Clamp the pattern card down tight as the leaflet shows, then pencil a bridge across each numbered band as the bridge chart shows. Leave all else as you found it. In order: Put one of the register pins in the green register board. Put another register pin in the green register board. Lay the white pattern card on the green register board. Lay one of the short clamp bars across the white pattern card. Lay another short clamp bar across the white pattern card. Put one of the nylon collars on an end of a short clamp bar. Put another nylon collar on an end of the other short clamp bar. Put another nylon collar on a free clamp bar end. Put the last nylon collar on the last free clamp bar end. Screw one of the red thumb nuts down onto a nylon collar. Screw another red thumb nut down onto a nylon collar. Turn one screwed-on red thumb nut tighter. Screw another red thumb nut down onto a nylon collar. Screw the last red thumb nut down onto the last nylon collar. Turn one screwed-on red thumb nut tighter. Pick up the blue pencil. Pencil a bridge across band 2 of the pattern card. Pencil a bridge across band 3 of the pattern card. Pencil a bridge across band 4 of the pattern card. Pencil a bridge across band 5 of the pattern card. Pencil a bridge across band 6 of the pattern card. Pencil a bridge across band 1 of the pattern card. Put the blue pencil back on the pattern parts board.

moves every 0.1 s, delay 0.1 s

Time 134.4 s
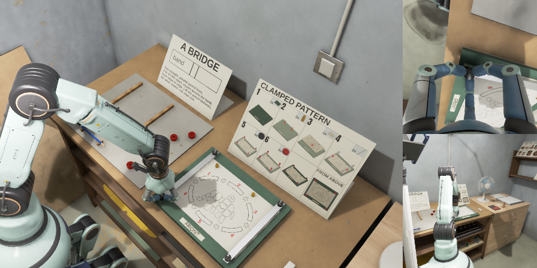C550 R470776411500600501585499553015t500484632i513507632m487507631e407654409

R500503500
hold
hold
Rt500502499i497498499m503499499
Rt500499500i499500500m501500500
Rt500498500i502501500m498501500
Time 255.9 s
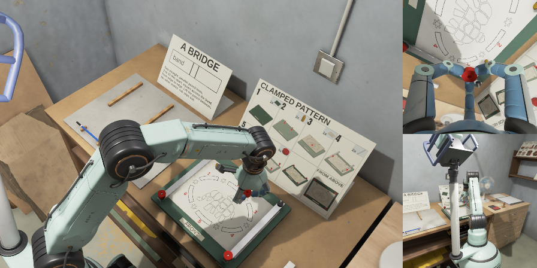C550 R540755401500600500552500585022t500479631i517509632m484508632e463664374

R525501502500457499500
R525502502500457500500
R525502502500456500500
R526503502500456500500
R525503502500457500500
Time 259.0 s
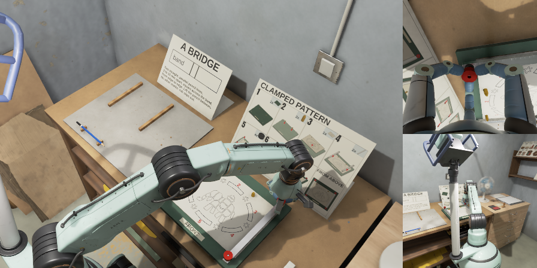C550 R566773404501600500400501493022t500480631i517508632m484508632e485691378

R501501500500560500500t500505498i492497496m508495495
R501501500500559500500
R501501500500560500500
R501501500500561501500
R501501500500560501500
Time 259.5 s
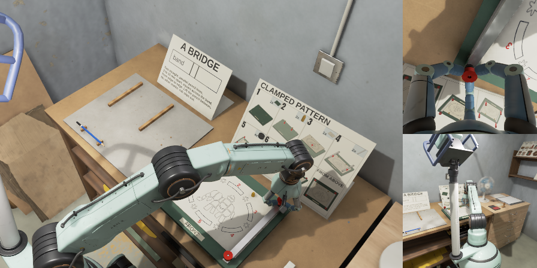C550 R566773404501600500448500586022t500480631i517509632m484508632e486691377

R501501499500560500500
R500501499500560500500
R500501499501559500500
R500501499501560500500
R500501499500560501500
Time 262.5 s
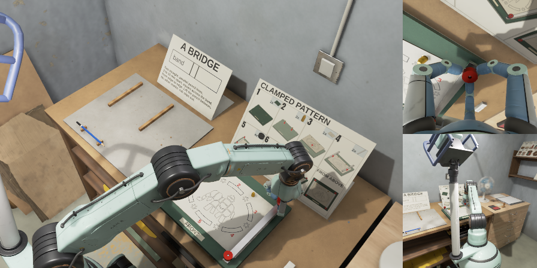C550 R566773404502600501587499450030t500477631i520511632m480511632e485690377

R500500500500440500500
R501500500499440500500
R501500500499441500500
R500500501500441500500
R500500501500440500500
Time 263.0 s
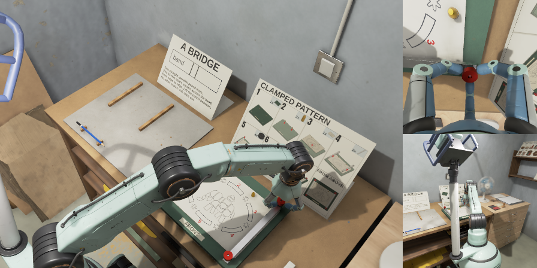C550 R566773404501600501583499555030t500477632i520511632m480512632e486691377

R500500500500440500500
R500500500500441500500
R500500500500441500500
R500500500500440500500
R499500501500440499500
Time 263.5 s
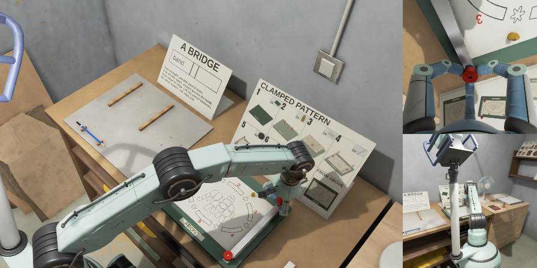C550 R566773404500600501487499599030t500477632i520511632m480512632e486692377

R499500501500439499500
R500500500499439499500
R500500500499441500500t500505500i496498500m504498500
R500500500500441500500
R500500499500444500500
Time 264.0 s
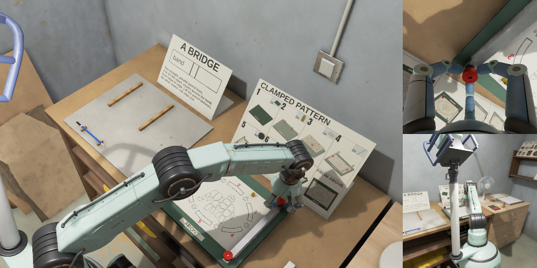C550 R566773404500600499405501531026t500479633i518511632m482511632e486691378

R500500499500465500500t500499500i501500500m504498500
R500500501500487500500t500500499i498498499m502499499
Rt500503498i495497497m505497497
R500500500t500505497i493496496m505497496
R500500500500505500500i493496496
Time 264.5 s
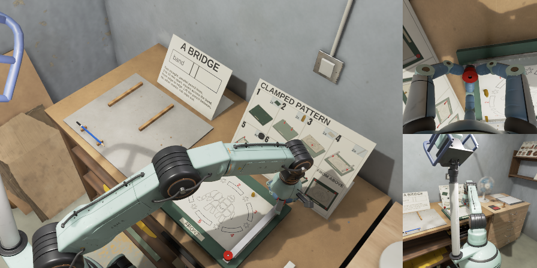C550 R566773404501600499401501488023t500480632i517511632m484509632e485691378

R500500500500525500500m505497497
R500500500500547500500
R500500500500557500500i493496496m505497497
R500500500500559500500t500505497i492496495m506496496
R500500500500559500500t500506497i491495495m507495496
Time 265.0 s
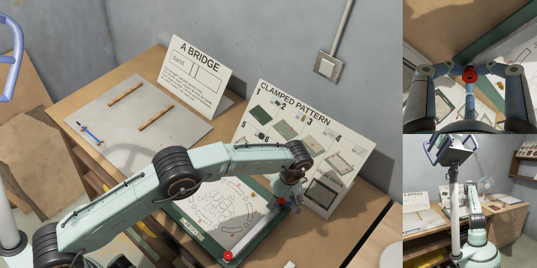C550 R566773404500600500416501554022t500480632i517510632m484509632e486691378

R501500500500560500500
R501499500500560500500
R500499500501560500500
R500500500501559500500
R500500499500559501500
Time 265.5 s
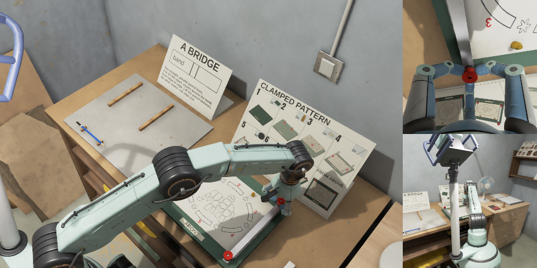C550 R566773404501600501502499600022t500481632i517509632m484509632e486691377

R500500499500559501500
R500500500500560500500
R500500500500560500500
R500500500500560500500
R500500499501560500500
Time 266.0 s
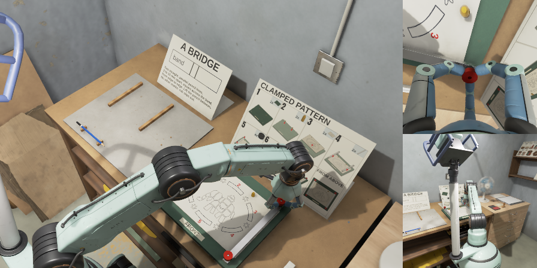C550 R566773404501600501595499531022t500481632i517509632m484509632e485691377

R499500500501559500500
R499500500500559500500
R500500500500560500500
R500500500500560500500
R499500500500559500500i491497495m507495495
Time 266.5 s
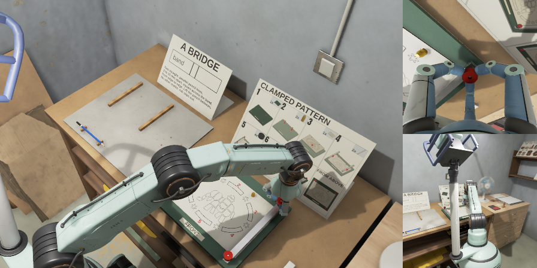C550 R566773404502600501570499428022t500481632i517509632m484509632e485690377

R499500500501560500500
R500500500501560500500
R500500500500560500500
R500500500500560500500t500504498i493497496m505496496
R500500500500559500500t500501499i498499499m502499499
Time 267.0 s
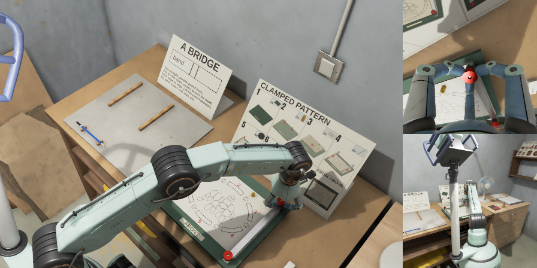C550 R566773404502600500466500406022t500481632i517510632m484509632e485690378

R500500500500551500500t500499500i501500500m499500500
R500500501500510500500t500497500i503502500m498502500
R500500500500466500500t500497500m498501500
R500500500500445500500
R500500499500440500500m498501500
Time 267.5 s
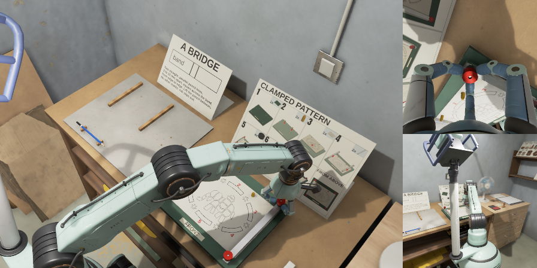C550 R566773404502600500451501413028t500477632i519512632m482511632e485690378

R500500499500441500500
R500500500500441500500
R500500500500440500500
R500500500500440500500
R500500500500441500500
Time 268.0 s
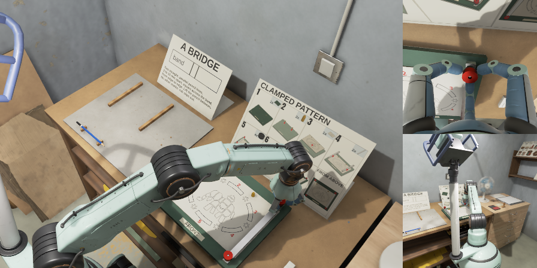C550 R566773404502600501557500418030t500477632i520512632m480511632e485690377

R500500500500441499500
R500500500500441499500i501500500
R500499500500440500500
R501500500499440500500
R501500500499441500500
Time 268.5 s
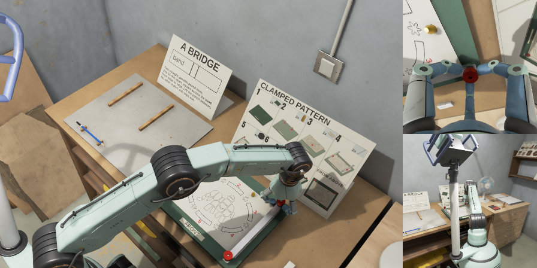C550 R566773404501600501599498515030t500477632i520512632m480511632e485690377

R500500501500441500500
R500500501500441500500
R500500500500440500500
R500500500500440500500
R500500500499440500500
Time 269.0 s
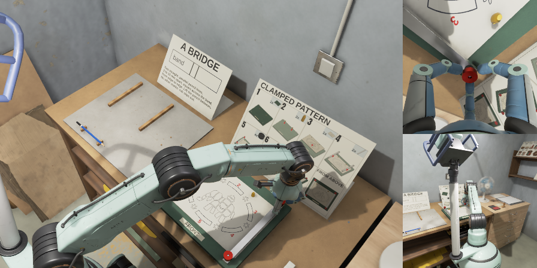C550 R566773404500600501530499595030t500477632i521512632m480511632e486691377

R500500500499440500500
R500500501500441500500
R500500501500441500500
R499500500500440500500
R499500500500440500500t500505500i496498500m504498500
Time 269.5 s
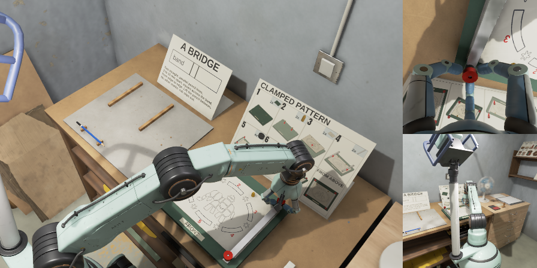C550 R566773404500600500428500569030t500477632i521512632m480511632e486692378

R500500500500440499500
R500500500500444499500i496498500
R500500500500465500500t500498500i501500500m504498500
R500500500500487500500t500501499i498498498m502499499
Rt500504497i494496496m505497497
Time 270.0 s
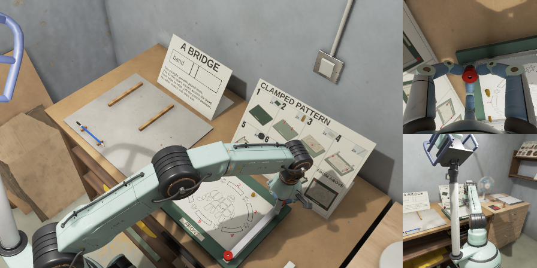C550 R566773404501600499401501489025t500479633i518511633m484510633e485691378

Ri493495496
R500500500500504500500
R500500500500525500500
R500499500500547500500
R501500500500558500500t500504498m505497496
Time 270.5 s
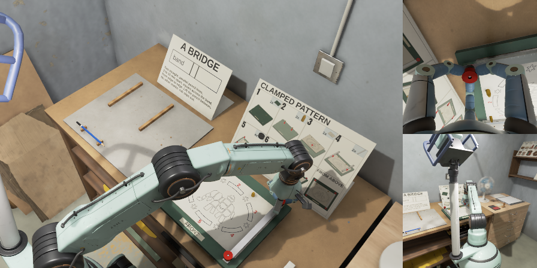C550 R566773404501600499401501514023t500480632i517509632m484510632e485691378

R501500500500559500500t500505498i493496496m506496496
R500499500500561500500i492496495m506495495
R500499500501559501500t500505497i491496495
R500500500501559500500
R500500499500559500500
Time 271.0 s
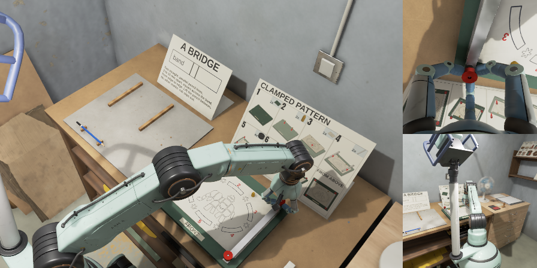C550 R566774404500600500469500595022t500481632i517509632m485510631e486691377

R500499499500559501500m506495496
R500499500500560501500
R500499500500560500500
R500499499500560499500
R500499499501559500500
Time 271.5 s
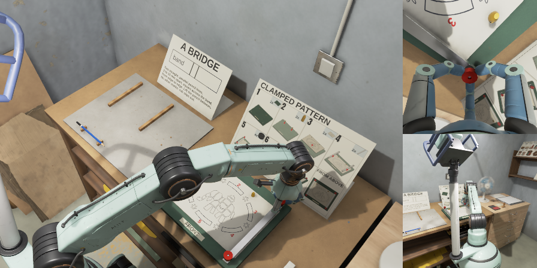C550 R566774404501600501572499569022t500481631i517510632m484510631e485691377

R500500499501559500500
R500500499500559500500
R499499500500560500500
R499500500500559500500
R499500500501560500500
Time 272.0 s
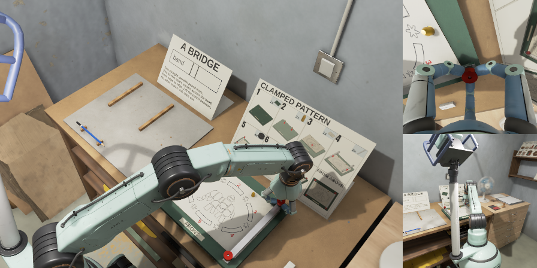C550 R566774404502600501594499466022t500481631i517510632m485510631e485690377

R499499500501559500500t500505498m506494495
R499499500500560500500
R499500500500560500500
R499500500500559500500
R500499501500560500500
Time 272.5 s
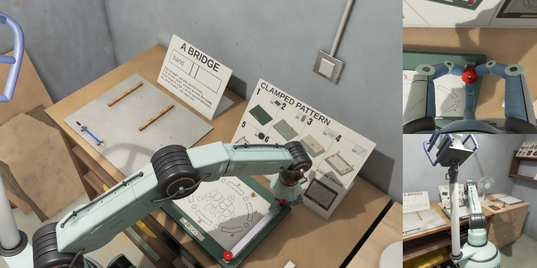C550 R566774404502600500510500401022t500481632i517509632m485509631e485690377

R500499501500560500500t500504498i494497496m504496497
R500500501500560500500t500501499i498499499m502498499
R500500501500551500500t500499500i501500500m499500500
R500500500500510500500t500497500i503501500m498501500
R500500500500465500500t500497500
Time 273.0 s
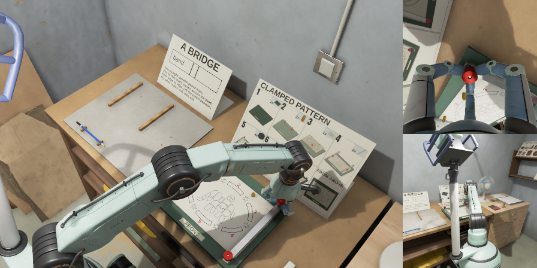C550 R566774404502600499423501436024t500480632i518510632m483510632e485690378

R500500500500444500500
R500500499500441500500m499501500
R500500499500441500500m499501500
R500500500500440500500
R500500500500440500500i500501500m499501500
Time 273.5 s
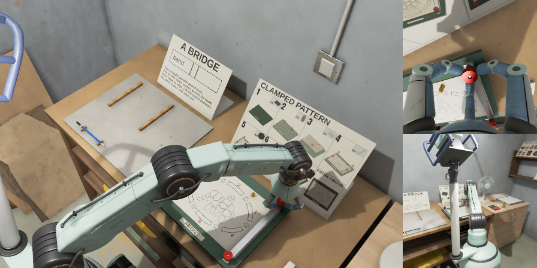C550 R566774404502600500515500401029t500477632i520511632m482511632e485690377

R500500500500440500500t500500501m499500501
R501500500500440500500m499500501
R501500500500440500500
R500500500500440500500m499500500
R500500500500440500500
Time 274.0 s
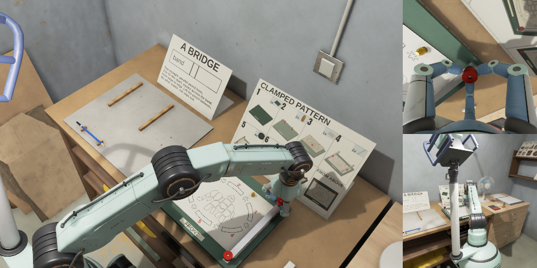C550 R566774404501600501595499470030t500477633i520512632m480511633e485690377

R500500500500440500500
R500500500500440500500
R500500500500440500500
R500500500500440500500
R500500500500440500500
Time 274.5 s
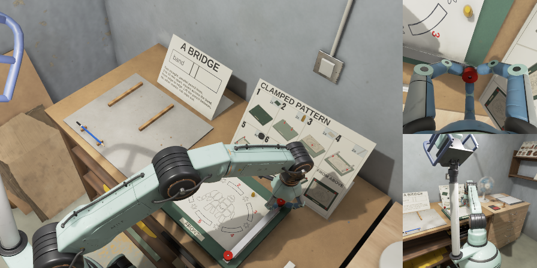C550 R566774404500600501569499573030t500477633i520512632m480511632e486691377

R500500501500440500500
R500500501500440499500
R500500500500441499500
R500499500500440500500
R500500500499440500500
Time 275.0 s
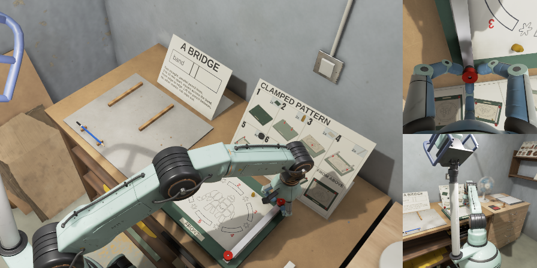C550 R566774404500600501464500593030t500477633i520512632m480511632e486692377

R500500501500440499500
R499500501500440500500t500505500i496498500m504498500
R500500500500441500500
R500500500500445500500t500505500i496498500m504498500
R500500499500465499500t500498499i501500500m504498500
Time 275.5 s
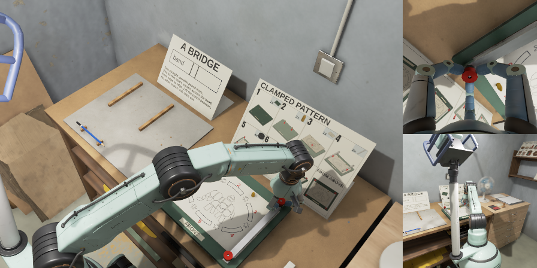C550 R566774404500600500400500510024t500480633i517511633m482510633e486691378

R500500500500487499500t500500499i499498499m502499499
Rt500504497i495496497m505497497
Ri493495496m506497495
R500500500500504500500m506497496
R500500500500525500500t500504498
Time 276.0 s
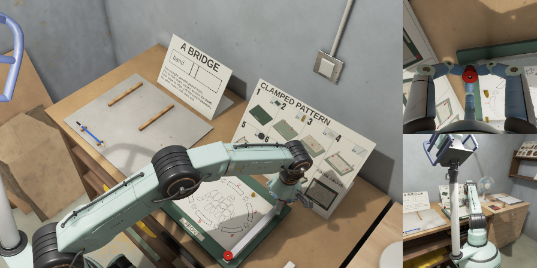C550 R566774404501600500401501489022t500481632i517511632m484509632e485691378

R500500500500547501500
R500500499500557501500
R501500499500559500500t500505497i492496495m506496496
R500500500500561500500t500506497m507495495
R500499500500561500500i491495495
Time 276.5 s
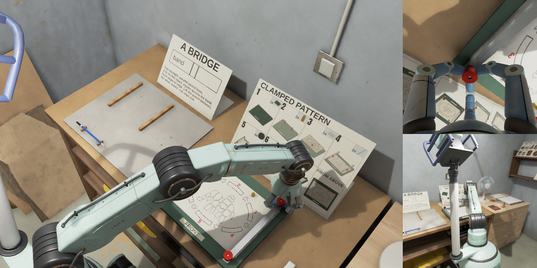C550 R566774404500600500430501572022t500481632i517510632m484510632e486692378

R500499500500560500500
R500499499501559500500
R500499499501559500500
R500500500500560500500
R500500500500560500500
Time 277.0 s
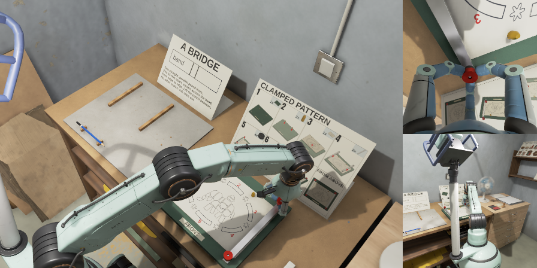C550 R566774404501600501534499594021t500481632i516510632m484509632e486691377

R500499500501560500500
R500500500501559500500
R499500500500560500500
R499500500500560500500
R500500500501560500500
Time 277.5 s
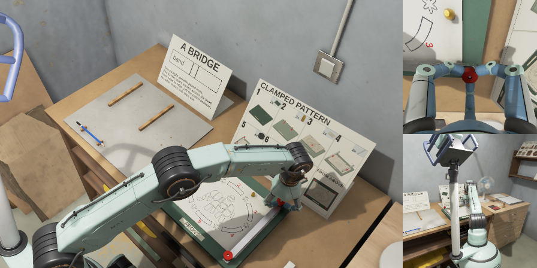C550 R566774404502600501599498510021t500481632i516510632m484509632e485690377

R499499500501560500500
R499500500500560500500
R500500500500560501500
R500499500500559500500
R500500500500559500500i491496494m506494496
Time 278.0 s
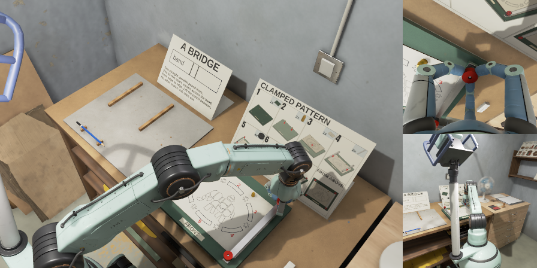C550 R566774404501600501552500415021t500481632i516510632m484509632e485690377

R500500500500560500500
R500500500500560500500
R500500501500559500500t500504497i494497496m505496497
R500500501500560500500t500501499i498499499m502499499
R500500500500552500500t500499500i501500500m499501500
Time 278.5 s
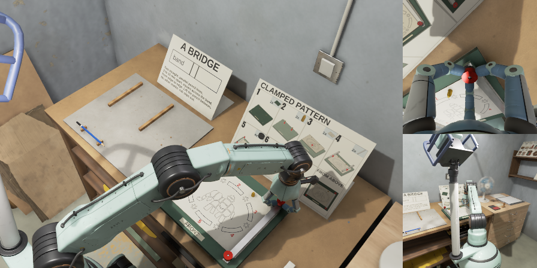C550 R566774404501600500446500416022t500481632i516511632m484509632e485691378

R500500500500510500500t500497500i503501500m498501500
R500500500500465500500t500497500m497501500
R500500500500444500500i502501500
R500500500500440500500
R500500499500440499500i501500500m499501500
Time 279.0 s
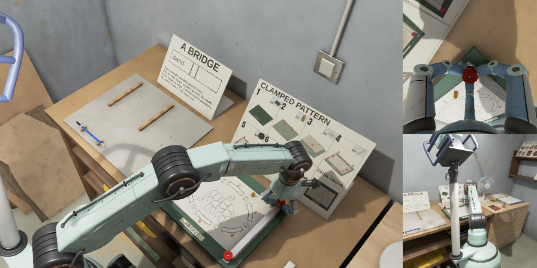C550 R566774404501600500471500404029t500477632i519512632m481511632e485690378

R500500499500440499500
R500499500500440500500
R500500500500441500500
R500500500500441500500i501500500
R500500500500440500500
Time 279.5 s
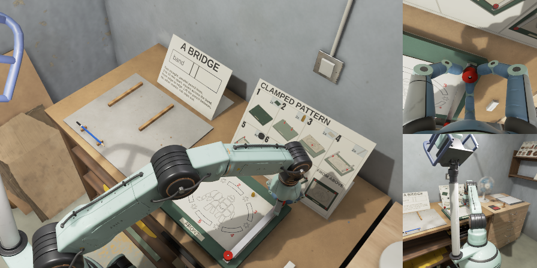C550 R566774404502600501573499432030t500477632i520512632m480511632e485690377

R500500500500440500500
R501500500499440500500
R501500500499440500500
R500500501500440500500
R500500500500440500500
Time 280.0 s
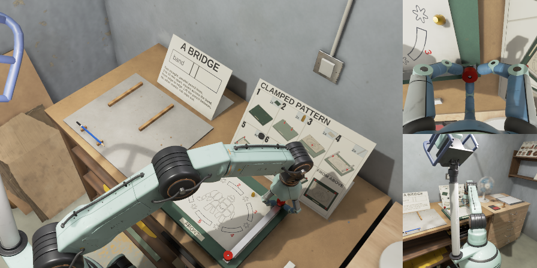C550 R566774404501600501593499537030t500477632i520512632m480511632e486691377

R500500500500441500500
R500500500500440500500
R500500501500441500500
R500500501500440500500
R500500500500441500500
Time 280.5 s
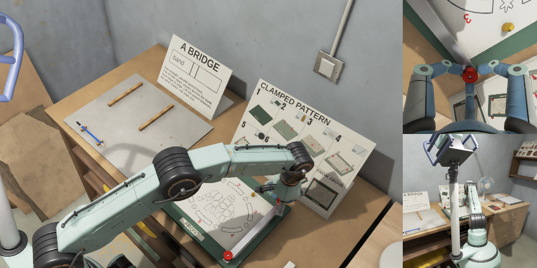C550 R566774404500600501508499600030t500477632i520512632m480511632e486692377

R500500500500440499500
R500500500500440499500
R499500500500440500500
R499500500500441500500t500505500i496497500m504498500
R500500500500441499500
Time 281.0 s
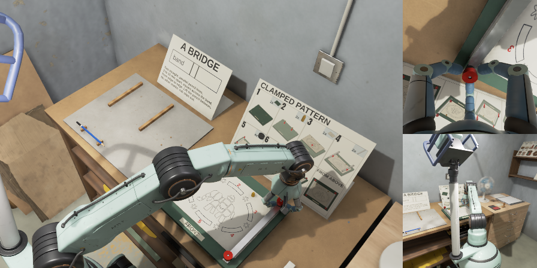C550 R566774404500600500414500551030t500477632i520512632m480511632e486691378

R500500500500444499500m504498500
R500500500499465500500t500498500m500500499
Rt500501499i497498498m503498498
Rt500504497i494496496m507496496
Rm506497497
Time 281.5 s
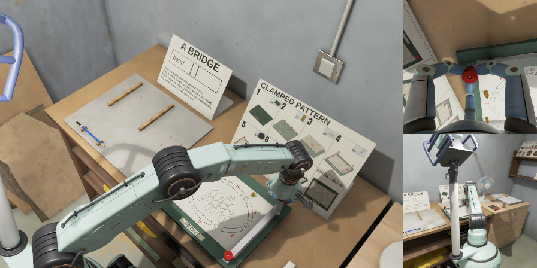C550 R566774404501600499401501489024t500480632i517511633m483510632e486691378

R500500500500504500500t500505497i493495495m507496496
R500499500500523500500t500508496i488492492m511494493
R500499500500543500500t500511494i486490489m514492490
R501499500500552500500t500512493i484490488m514491489
R501499500500554500500t500513492i483490487m515489488
